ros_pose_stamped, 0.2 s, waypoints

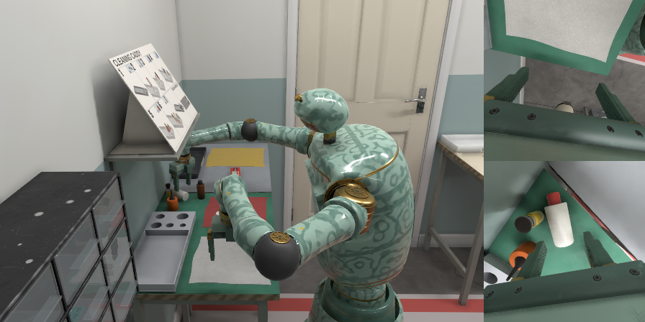R 688 -357 70, 8 -7 -99, -56 -83 1, 61. L 434 208 125, 0 -1 -100, -100 -1 0, 110. Base. Camera 362 1092 788, 4 -92 -39, -100 -4 -3
right_pose: {position: {x: 0.6884, y: -0.3566, z: 0.0701}, orientation: {x: 0.955, y: -0.292, z: 0.050, w: 0.022}}
right_gripper: {position: 0.0610}
left_pose: {position: {x: 0.4337, y: 0.2078, z: 0.1249}, orientation: {x: 0.710, y: -0.704, z: 0.001, w: 0.003}}
left_gripper: {position: 0.1100}
base: {forward: 0.0000, left: 0.0000, turn_left: 0.000}

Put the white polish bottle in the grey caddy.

right_pose: {position: {x: 0.6902, y: -0.3573, z: 0.0655}, orientation: {x: 0.955, y: -0.291, z: 0.053, w: 0.024}}
left_pose: {position: {x: 0.4338, y: 0.2078, z: 0.1247}, orientation: {x: 0.711, y: -0.703, z: 0.000, w: 0.005}}
base: {forward: 0.0003, left: 0.0000, turn_left: 0.000}
